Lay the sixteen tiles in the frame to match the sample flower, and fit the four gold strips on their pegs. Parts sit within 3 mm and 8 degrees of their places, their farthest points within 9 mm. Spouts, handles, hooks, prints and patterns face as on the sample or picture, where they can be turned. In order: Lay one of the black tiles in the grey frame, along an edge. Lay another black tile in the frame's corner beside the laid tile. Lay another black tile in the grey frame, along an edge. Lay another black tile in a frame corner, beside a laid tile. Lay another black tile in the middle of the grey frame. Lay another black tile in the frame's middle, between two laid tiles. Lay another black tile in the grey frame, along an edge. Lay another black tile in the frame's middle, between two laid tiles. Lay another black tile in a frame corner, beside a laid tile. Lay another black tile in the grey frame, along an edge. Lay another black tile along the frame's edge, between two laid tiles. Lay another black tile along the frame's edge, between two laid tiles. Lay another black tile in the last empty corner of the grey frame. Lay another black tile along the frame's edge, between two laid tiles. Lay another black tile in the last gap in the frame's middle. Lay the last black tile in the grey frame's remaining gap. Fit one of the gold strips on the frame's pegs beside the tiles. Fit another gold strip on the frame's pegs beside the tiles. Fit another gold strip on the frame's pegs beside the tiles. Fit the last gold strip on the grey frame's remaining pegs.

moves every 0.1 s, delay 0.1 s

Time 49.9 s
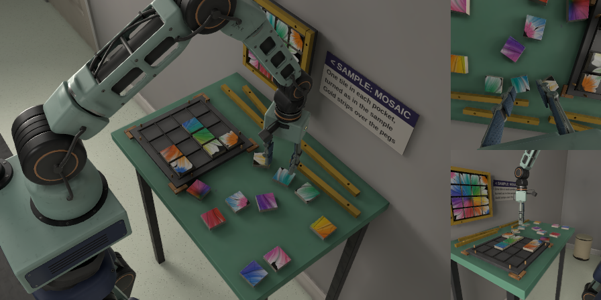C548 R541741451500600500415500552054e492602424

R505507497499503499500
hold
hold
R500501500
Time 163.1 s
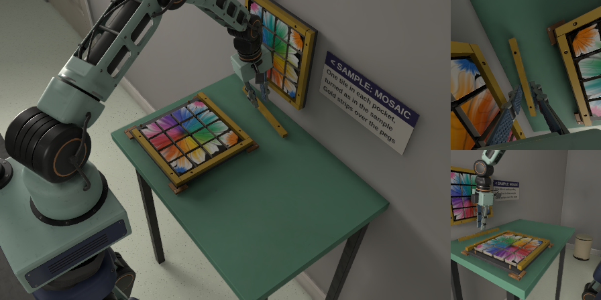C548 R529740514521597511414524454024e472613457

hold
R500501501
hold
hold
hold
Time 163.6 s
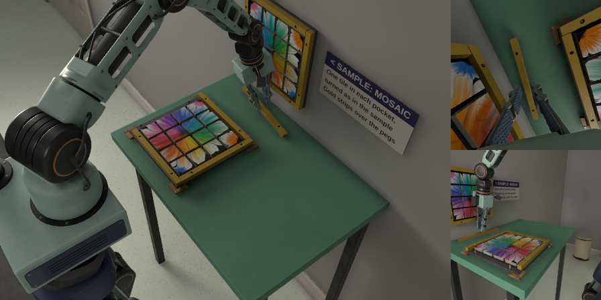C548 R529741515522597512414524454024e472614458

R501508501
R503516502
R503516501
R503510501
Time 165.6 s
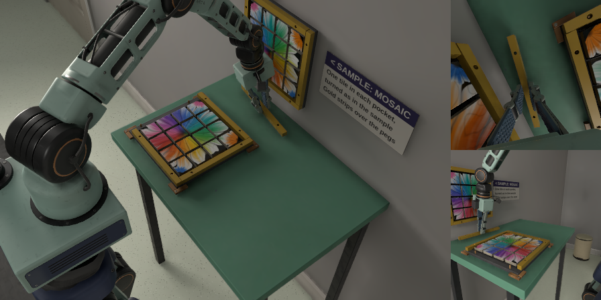C548 R529743515522597511414524456015e472615459

R472484498500515502500
R462488497499521503500
R452492497499526503500
R445495498499531503500
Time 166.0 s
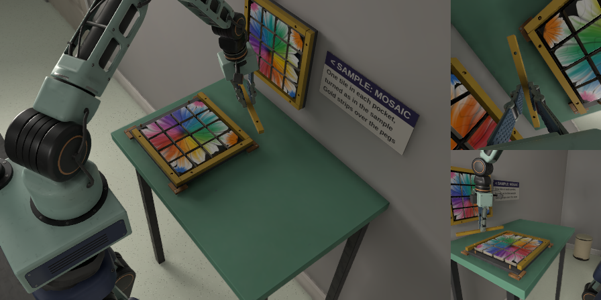C548 R510737514520598504403521489015e458607462

R442498497498533503500
R441500497498533502500e449499514
R442500497498533501500
R442500497498533500500
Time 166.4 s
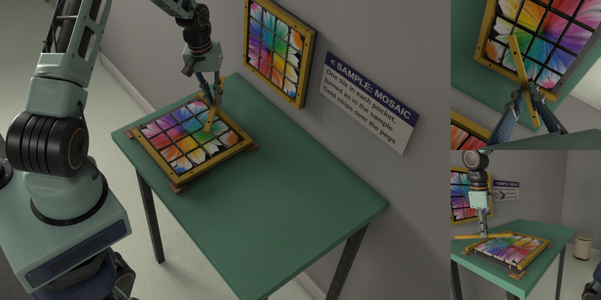C548 R484737513517598493409519538015e437606468

R442501497498533499500
R444501497498532498500
R452502498498527498500
R463504498498521498500
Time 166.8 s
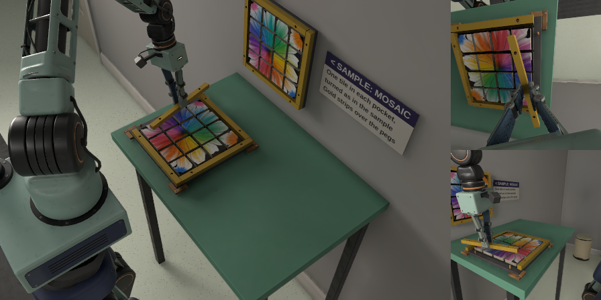C548 R462737512515597483434523572015e418608470

R477506498499514499500
R487506499499508499500
R495504500
R498502501500501500500
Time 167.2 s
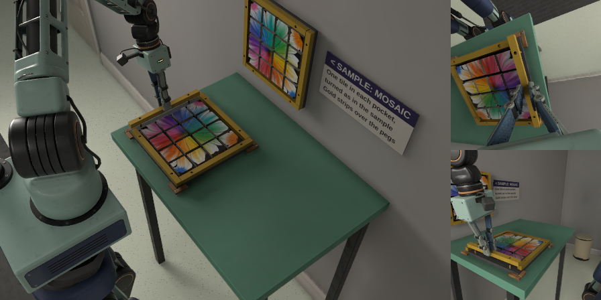C548 R456740511515597480442524578015e413611471

hold
hold
hold
R501501499502500501500
R501502498505500502500
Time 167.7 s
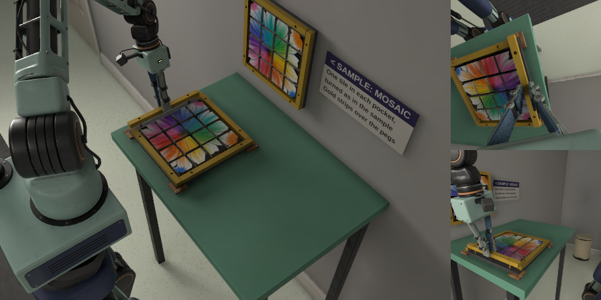C548 R456740512514597481443524578015e413611470

R501503498505500502500
R501505499503500502500
R500507500
R500507500
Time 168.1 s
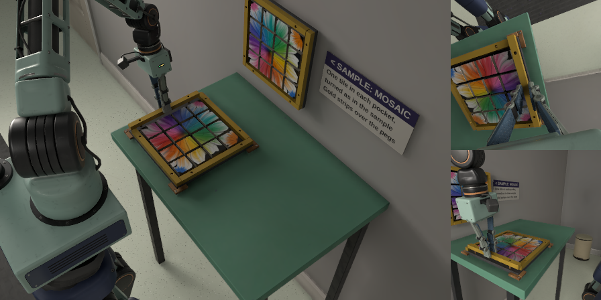C548 R457742511512598487442517580015e416609470

R500506500
R500505500
hold
hold
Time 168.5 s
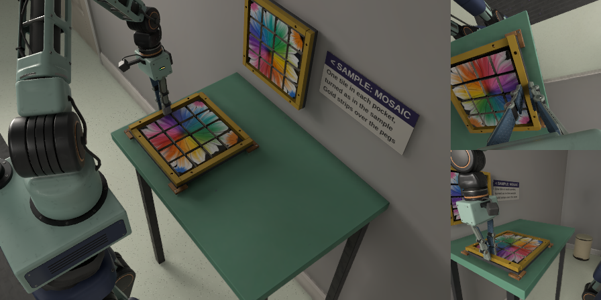C548 R456743511511598487442517579015e416610470

R501502499
hold
R501501499500501500510
R501501499499501500509
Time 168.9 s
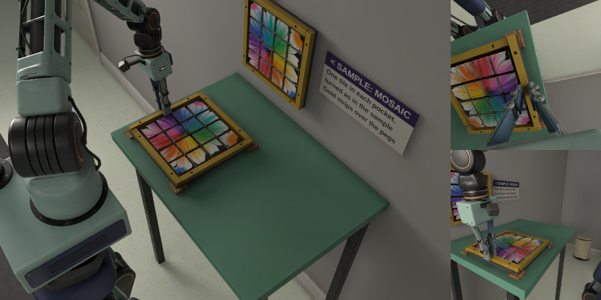C548 R456744511511599487442517579015e416610470

hold
hold
R500499501501500500500
R500492500504500502500
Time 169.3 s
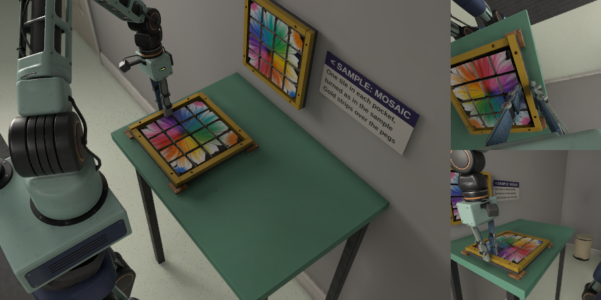C548 R457744511511598487442517580024e416610471

R499485500507500505500
R496489505508500507500
R493499509508500507500
R494507508506500505500
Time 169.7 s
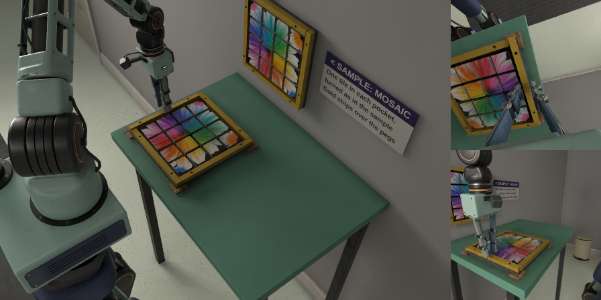C548 R455740512504600496442505581024e423603467

R498509503503500503500
R500509500
R500506500e499505503
R499501500
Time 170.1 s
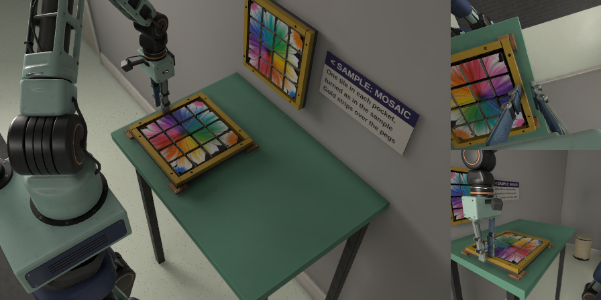C548 R455742514500600501441500581024e426604467

R499497500
R500491500
R500485501
R498472504
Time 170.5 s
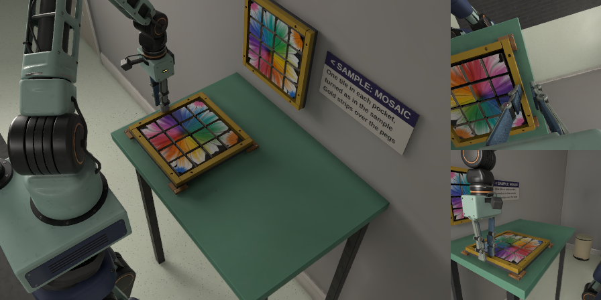C548 R454739514500600501441500581024e425601466

R495462509
R491465516
R488475522
R487487525
